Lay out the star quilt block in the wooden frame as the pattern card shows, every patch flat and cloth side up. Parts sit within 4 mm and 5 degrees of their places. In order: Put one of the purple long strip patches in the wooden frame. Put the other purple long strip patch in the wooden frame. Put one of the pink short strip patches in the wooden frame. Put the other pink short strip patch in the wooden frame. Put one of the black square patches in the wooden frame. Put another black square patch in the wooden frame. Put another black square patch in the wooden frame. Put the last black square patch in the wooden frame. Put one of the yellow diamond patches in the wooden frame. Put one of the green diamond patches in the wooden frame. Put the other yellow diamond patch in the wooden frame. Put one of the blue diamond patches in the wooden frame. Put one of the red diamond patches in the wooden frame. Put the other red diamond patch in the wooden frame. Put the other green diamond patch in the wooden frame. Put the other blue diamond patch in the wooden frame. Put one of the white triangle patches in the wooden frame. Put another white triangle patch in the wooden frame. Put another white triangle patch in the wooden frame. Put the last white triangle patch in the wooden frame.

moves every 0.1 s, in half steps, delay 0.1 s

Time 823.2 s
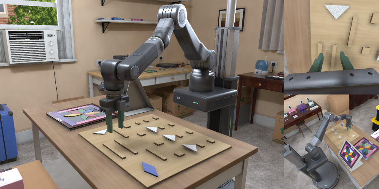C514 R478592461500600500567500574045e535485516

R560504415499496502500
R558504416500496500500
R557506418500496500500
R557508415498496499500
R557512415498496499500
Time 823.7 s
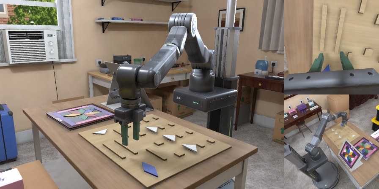C514 R494594437500600501565500576045e545496504

R554514418
R549516429499496502500
R541518443
R530518460498498499500
R518516476
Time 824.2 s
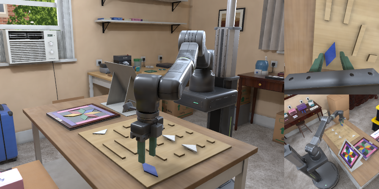C514 R505599419500600501562500578045e552513495

R507508490
hold
hold
hold
hold
hold
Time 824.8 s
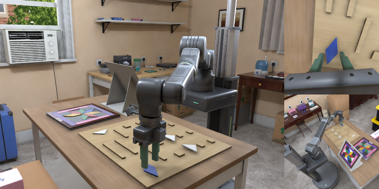C514 R506600418500600500562500578045e552516494

R499498504
R498498506
hold
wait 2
R502510501
R502524501
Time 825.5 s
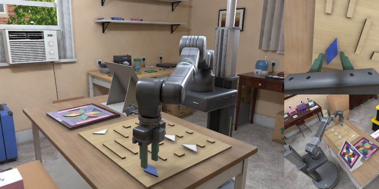C514 R506602418500600500562500578045e552516494

R502524504
R502514504
R500504503
hold
hold
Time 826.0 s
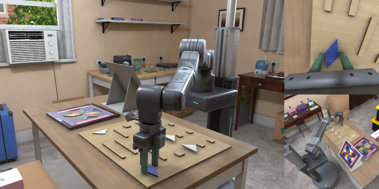C514 R506605418500600500562500578045e552519494

R500498503500500500488
hold
hold
hold
R501494506
R497480510
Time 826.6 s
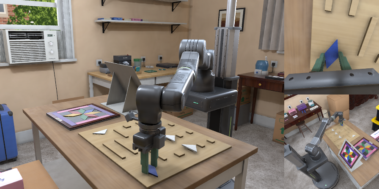C514 R506605418500600500562500578037e552519494

R490462517499502502500
R474456538499508502500
R460460560500514500500
R445468579501518498500
R436476587500520500500
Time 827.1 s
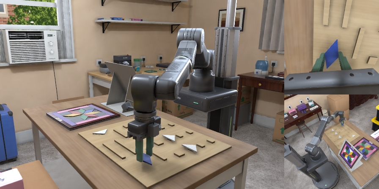C514 R499597427500600500568500573037e547503500

R434484590500522500500
R435486592500522500500
R434490593500520500500
R434492593500520500500
R434496593502520501500
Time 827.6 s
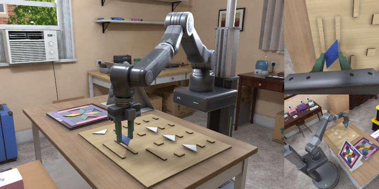C514 R481593452500600499581500559037e536489512

R435496592502520501500
R434496590500520500500
R433498592500520500500
R433500592500522500500
R434500593500522500500
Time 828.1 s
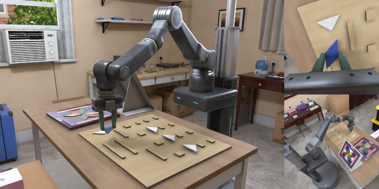C514 R461593479500600500592500540037e525485524

R435500592500520500500
R435502592502520501500
R435504592502520501500
R435504592500520500500
R434504590500520500500
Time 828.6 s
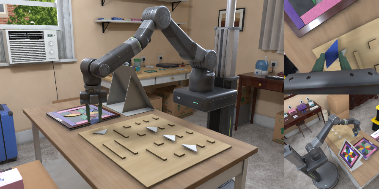C514 R445594501500600500597500524037e514485537

R434506590500520500500
R434508590502520501500
R437510590502520501500
R442514584500520500500
R445516576499518502500
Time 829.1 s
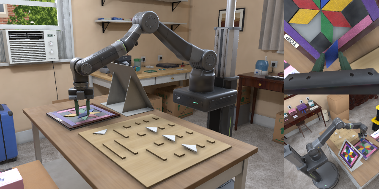C514 R427597525500600500600500505037e502491549

R456518562500514503500
R468516546502512501500
R481514531500508500500
R490510517500504500500
R497504508
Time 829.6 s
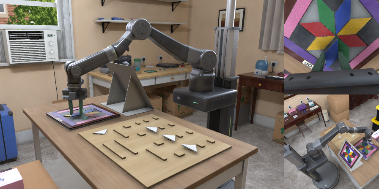C514 R417602539500600500600500493037e497497555

hold
R503498500
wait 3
R504498498
hold
R504498498
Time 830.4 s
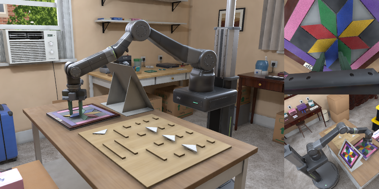C514 R417602539500600500600500493037e496498555

hold
hold
hold
R501502498
R501508498
R501510498
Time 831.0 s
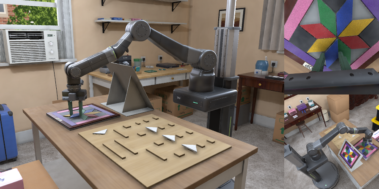C514 R417603538500600500600500493037e496499554

R503506500
hold
R503500502500500500510
R503498502499500502505
hold
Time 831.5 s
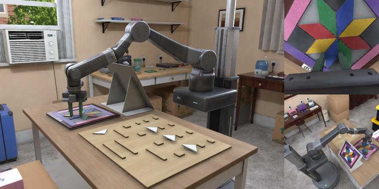C514 R418604539500600500600500493037e496499554

hold
hold
hold
hold
hold
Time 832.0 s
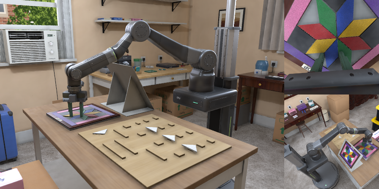C514 R418604539500600500600500493042e496498554

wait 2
R504480498
R512462494500498500500
R532450484500494500500
R553452473500490500500
R571460459500486500500
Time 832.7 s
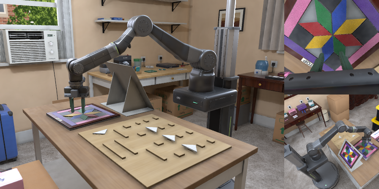C514 R424595535500600499600500497042e501489553

R585470451501484498500
R590480451501484498500
R593486450500484500500
R593490450500484500500
R591492449500484500500
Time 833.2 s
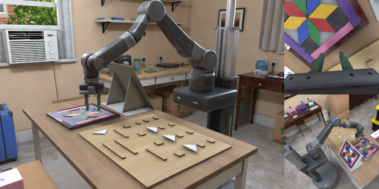C514 R447591522500600500599500513042e515474546

R591494449500484500500
R593494450500484500500
R593496450500484500500
R593498450498484499500
R592500452500484497500
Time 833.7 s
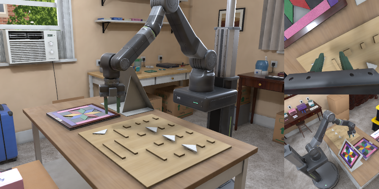C514 R472590508499600500596501527042e530466539

R590500451501486498500
R590502451500486500500
R592502452500484500500
R592504452498484499500
R591506449498484499500
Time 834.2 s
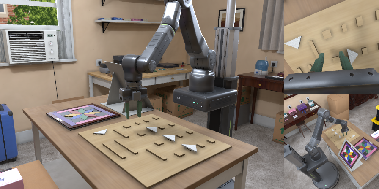C514 R496591494500600500591500541042e544462531

R590506451500484500500
R592508452500484500500
R590510451498484499500
R586514452498484499500
R576518460500486500500
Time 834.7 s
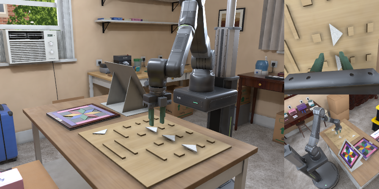C514 R521594480500600500584500554042e558462523

R564520468500488500500
R544520478498492499500
R527516488498496499500
R511508496
R504502501500498500500
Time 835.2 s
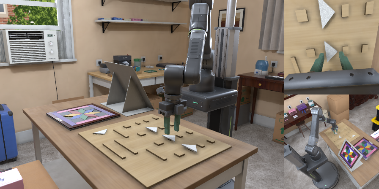C514 R531599474500600500580500560042e563465518

R500498503
hold
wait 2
R498498503
hold
R499498504
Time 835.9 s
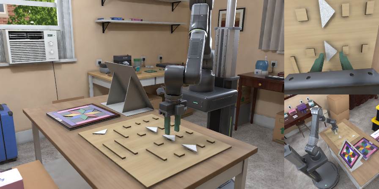C514 R531599474500600500580500560042e563465518

hold
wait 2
R499514502
R498526503
R499524504
R500514503
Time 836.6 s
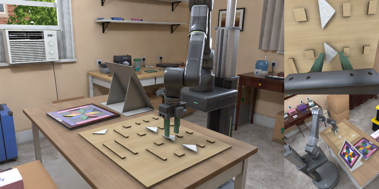C514 R530603474500600500580500560042e562467516

hold
hold
R500500503500500500490
hold
hold
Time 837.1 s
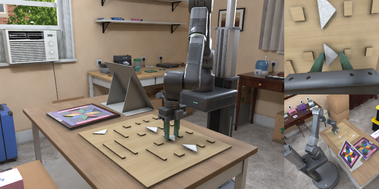C514 R531604475500600500580500560042e562468515

hold
hold
hold
R500494503
R494480505498500499496
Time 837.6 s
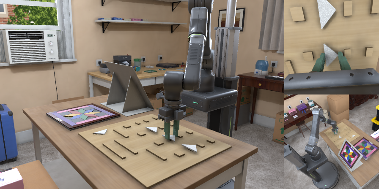C514 R531604475500600500580500560036e562468515

R483466512
R459462524500500500500
R435464536
R416474544500498500500
R406480551
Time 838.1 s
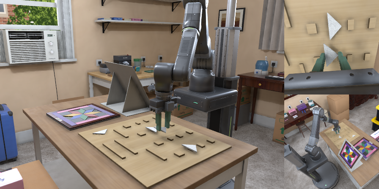C514 R517595481500600500579500561036e555463523

R402488553
R402490553500498500500
R402494553
R402496553
R403498552500498503500
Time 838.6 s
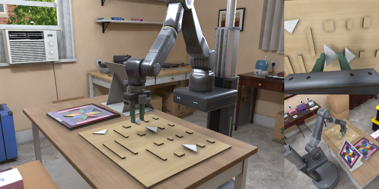C514 R490593495501600500579500562036e539465531

R403498552
R402498553500498500500
R402498553
R403502552
R403502552500498503500
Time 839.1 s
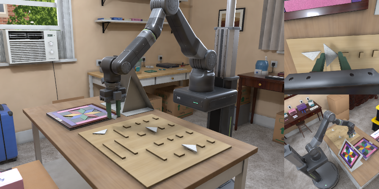C514 R464593509501600500578500563036e524471539

R402504553
R402504553
R403506552500498500500
R404506550
R404508550
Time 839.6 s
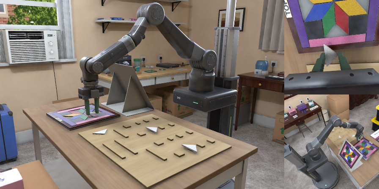C514 R437595523501600500577500564036e508483547

R404510550
R411514548499498502500
R419516544
R435518536502498501500
R452518527
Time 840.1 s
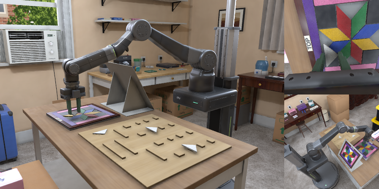C514 R413599536501600500576500565036e495501553

R471516515
R484510511499500502500
R495504504
hold
hold
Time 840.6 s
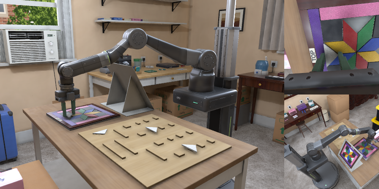C514 R409602538500600500576500566036e493508555

hold
hold
hold
R504498498
R505498496
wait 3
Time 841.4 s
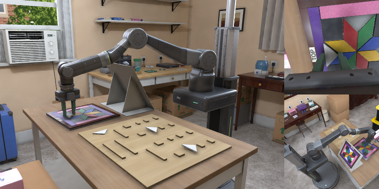C514 R409602538500600500576500566036e493507555

R503504500
R503508500
R503508500
R502506501500500500510
R502502501500500500504
hold
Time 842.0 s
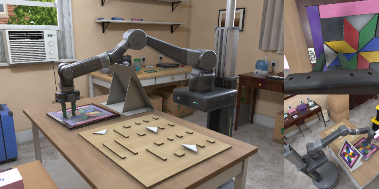C514 R409604538500600500576500566036e493509554

R503498500
hold
hold
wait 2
R507480498
R516460492500500500503
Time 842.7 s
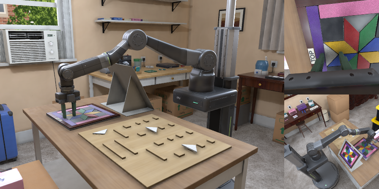C514 R409604538500600500576500566040e493508554

R536450479
R558454466
R578462454
R588470446500502500500
R595480444
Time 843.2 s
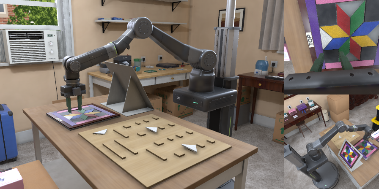C514 R423593529500600500576500565043e503489550

R595486444
R595490444
R595490444500502500500
R596492443
R596494443
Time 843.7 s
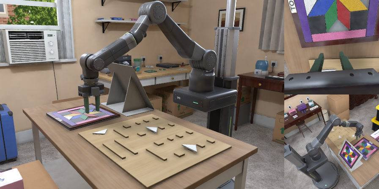C514 R448590514499600500577501564043e518475542

R595496444501502498500
R595496444
R594498443
R595500444
R594500446500502500500
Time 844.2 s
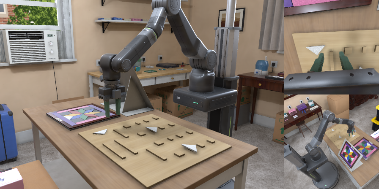C514 R473590498500600500577500563043e533468533

R594500446
R594500443498502499500
R594500443
R594502446
R594504446500502500500
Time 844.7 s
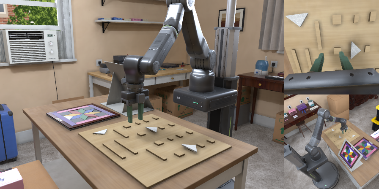C514 R499590482500600500578500562043e547465525

R595504444
R594504446
R594506446
R592508445498502499500
R592512445
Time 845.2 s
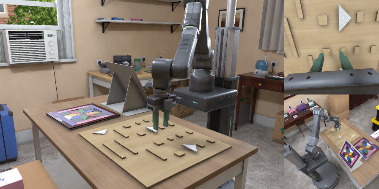C514 R527592465500600500579500561043e562466517

R590514448
R579516455
R566518462500502500500
R545518474
R529514485
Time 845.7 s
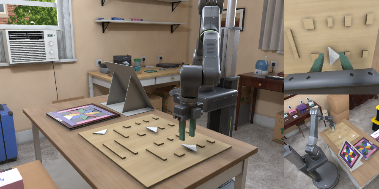C514 R545597453499600500580500560043e573471510

R514506495
hold
R500498503
hold
hold
hold
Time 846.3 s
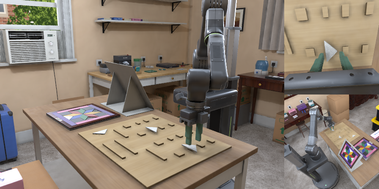C514 R548599452500600500580500560043e574472509

R498498503
R496498505
hold
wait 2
R500512503
R500524503
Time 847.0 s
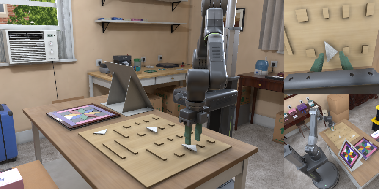C514 R547600452500600500580500560043e574472509

R500524503
R500516503
hold
R500500503
R500498503500500500489
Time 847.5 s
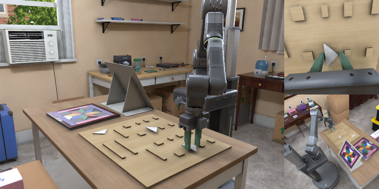C514 R547604453500600500580500560043e574475507

hold
hold
hold
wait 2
R500494503
R495480506
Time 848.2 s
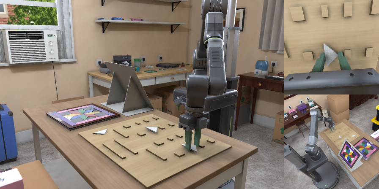C514 R547604453500600500580500560036e574475507

R485468514498496499500
R465462529498486499500
R446466545500476500500
R430474555500470500500
R421482561502466501500
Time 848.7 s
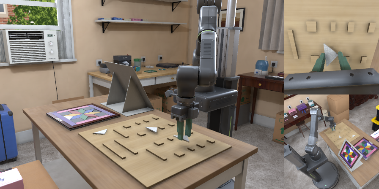C514 R536595461500600500569500572036e567468514

R417486563502466501500
R416490564500466500500
R416492564500466500500
R418496566500464500500
R418496566500464500500
